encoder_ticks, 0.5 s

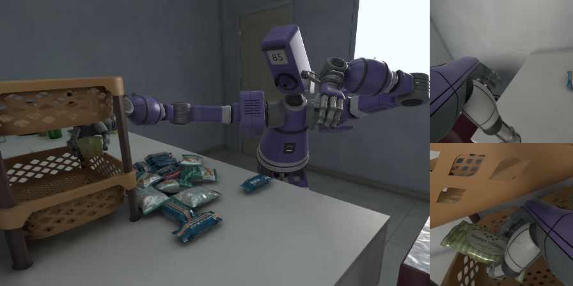R joints -26 98 72 54 111 -38 40, 586 -670 1102, 76 39 -52, 50 -86 8, 50, tips 16 12 124, 21 77 125, 4 76 125, -13 76 122. L joints 145 31 -78 114 64 -78 89, 527 -35 1135, 26 -35 -90, -95 4 -30, 90, tips 15 6 124, 21 -99 125, 4 -100 125, -13 -100 122. Torso joints 328. Camera 1272 -276 1297, -96 -6 -27, -5 100 -5
1757,3162,2864,2663,3312,1621,2498,50,16,12,124,21,77,125,4,76,125,-13,76,122,3693,2404,1157,3351,2780,1162,3064,90,15,6,124,21,-99,125,4,-100,125,-13,-100,122,328

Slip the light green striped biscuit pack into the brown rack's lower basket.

1713,3258,2836,2592,3085,1553,2582,35,15,19,124,21,73,125,4,74,125,-13,75,122,3693,2403,1157,3350,2781,1162,3064,90,15,5,124,21,-99,125,4,-99,125,-13,-99,122,327
